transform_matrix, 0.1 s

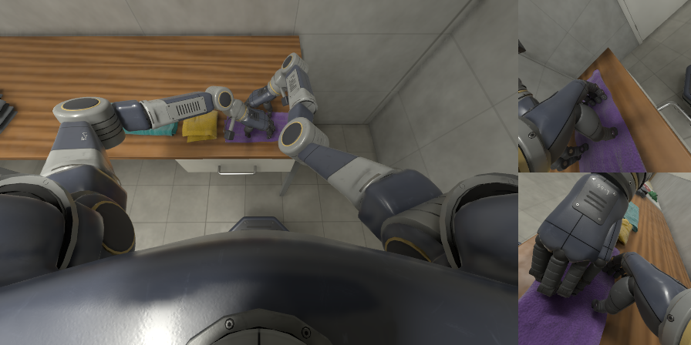R 579 2 819, -7 2 -100, 0 100 2, 63, tips 15 8 124, 21 85 126, 4 85 125, -13 86 121, -28 88 109. L 490 1 819, 9 -2 -100, 0 100 -2, 62, tips 14 -8 124, 21 -85 126, 4 -85 125, -13 -86 122, -27 -88 110. Base. Head 0 69. Camera 88 1 1447, 36 0 -93, 0 -100 0
right matrix: -0.998 -0.002 -0.068 0.579 -0.003 1.000 0.016 0.002 0.067 0.016 -0.998 0.819; gripper: 0.063; thumb: 0.015 0.008 0.124; index: 0.021 0.085 0.126; middle: 0.004 0.085 0.125; ring: -0.013 0.086 0.121; little: -0.028 0.088 0.109
left matrix: -0.996 -0.002 0.090 0.490 -0.004 1.000 -0.018 0.001 -0.090 -0.019 -0.996 0.819; gripper: 0.062; thumb: 0.014 -0.008 0.124; index: 0.021 -0.085 0.126; middle: 0.004 -0.085 0.125; ring: -0.013 -0.086 0.122; little: -0.027 -0.088 0.110
base: 0.000 0.000 0.000
head: -0.001 1.201

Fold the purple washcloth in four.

right matrix: -0.997 -0.003 -0.071 0.579 -0.004 1.000 0.017 0.002 0.071 0.017 -0.997 0.816; gripper: 0.057; thumb: 0.015 0.014 0.125; index: 0.021 0.081 0.126; middle: 0.004 0.081 0.126; ring: -0.013 0.082 0.121; little: -0.028 0.084 0.109
left matrix: -0.996 -0.001 0.088 0.490 -0.003 1.000 -0.017 0.001 -0.088 -0.017 -0.996 0.816; gripper: 0.058; thumb: 0.016 -0.013 0.124; index: 0.021 -0.082 0.126; middle: 0.004 -0.081 0.125; ring: -0.013 -0.082 0.122; little: -0.027 -0.087 0.110
head: 0.000 1.199
